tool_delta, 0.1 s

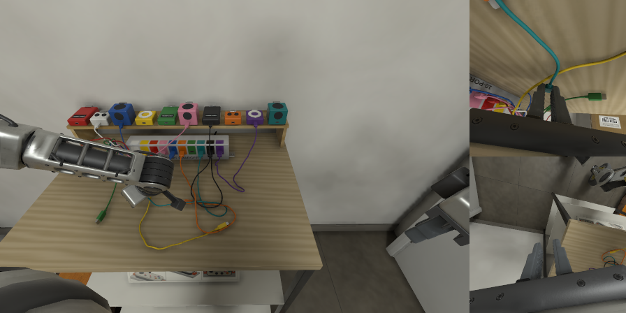R 300 310 165, -8 98 16, -90 0 -44, 19. L -260 467 365, -49 78 39, -63 -1 -78, 11. Base. Head 25 42. Camera 504, 0 67 74, 100 0 0

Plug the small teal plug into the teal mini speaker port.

R500500500 L484482455514500518489
